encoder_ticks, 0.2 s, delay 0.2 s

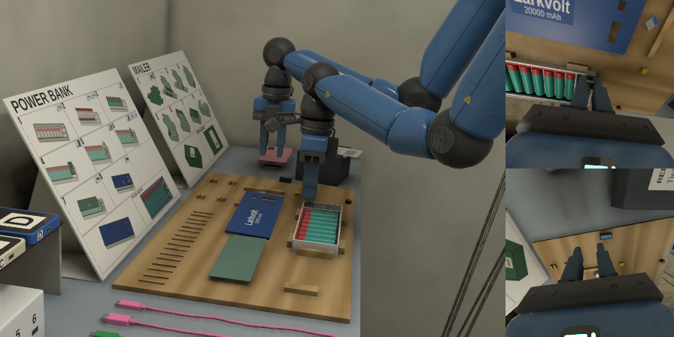R joints 10 17 91 0 -108 -100, 528 -295 83, 0 0 -100, -100 0 0, 28. L joints -43 18 86 0 -103 -137, 420 -98 56, 0 0 -100, 0 -100 0, 14. Torso joints 733. Base. Camera 359 1089 435, 14 -95 -28, -98 -17 7
2161,2242,3087,2046,814,909,28,1561,2248,3024,2046,873,488,14,733,0,0,2048

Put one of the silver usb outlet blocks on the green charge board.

2161,2243,3086,2046,814,909,28,1560,2242,3013,2046,890,489,11,733,0,0,2048
